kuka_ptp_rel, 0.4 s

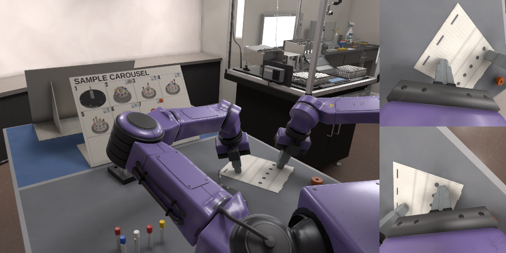R joints 111 24 71 90 76 78 59, 571 -33 18, 28 13 -95, -25 -95 -20, 0. L joints 116 41 64 98 90 68 20, 565 113 19, 23 -30 -93, -25 -94 24, 0. Torso joints 575. Base. Camera -242 398 511, 91 -15 -39, -16 -99 1

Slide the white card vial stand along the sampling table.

R: PTP_REL {A1 -1.16, A2 -2.49, A3 0.19, A4 -5.48, A5 1.02, A6 0.19, A7 -3.12}
L: PTP_REL {A1 1.46, A2 1.54, A3 -0.31, A4 5.41, A5 -1.64, A6 -0.62, A7 4.43}
